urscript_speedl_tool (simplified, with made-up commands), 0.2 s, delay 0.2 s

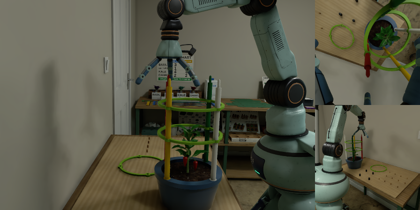R 40 103 907, 0 100 -2, -10 -2 -99, 142, tips 0 -109 127, 93 54 131, -95 55 129. Base. Camera 1257, 0 19 98, 100 -2 0

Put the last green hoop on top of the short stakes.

speedl(in_tool([-0.011, -0.020, -0.192, 0.00, 0.00, 0.00]), a=5)
rq_move(0)
set_thumb([0.000, 0.048, 0.032])
set_index([-0.022, -0.008, 0.010])
set_middle([0.023, -0.016, 0.019])
set_base([0.000, 0.000, 0.00])
